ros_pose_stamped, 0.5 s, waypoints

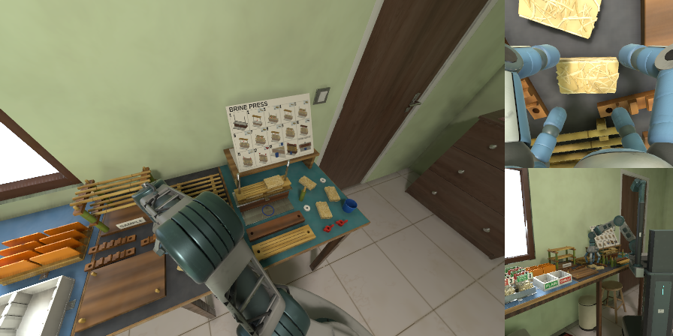R 139 558 63, -1 0 -100, 19 98 0, 87, tips 0 -53 158, 54 0 158, 0 53 158, -53 0 158. Base. Head 25 45. Camera 14 198 706, 64 30 -71, 42 -91 0
pose: {position: {x: 0.1387, y: 0.5579, z: 0.0634}, orientation: {x: -0.095, y: -0.996, z: 0.002, w: 0.004}}
gripper: {position: 0.0874}
thumb: {thumb_x: 0.0000, thumb_y: -0.0530, thumb_z: 0.1576}
index: {index_x: 0.0536, index_y: 0.0000, index_z: 0.1577}
middle: {middle_x: 0.0000, middle_y: 0.0534, middle_z: 0.1577}
ring: {ring_x: -0.0528, ring_y: 0.0000, ring_z: 0.1579}
base: {forward: 0.0000, left: 0.0000, turn_left: 0.000}
head: {pan: 0.437, tilt: 0.784}

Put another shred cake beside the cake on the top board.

pose: {position: {x: 0.1419, y: 0.5581, z: 0.0430}, orientation: {x: -0.090, y: -0.996, z: 0.001, w: 0.004}}
ring: {ring_x: -0.0529, ring_y: 0.0000, ring_z: 0.1578}
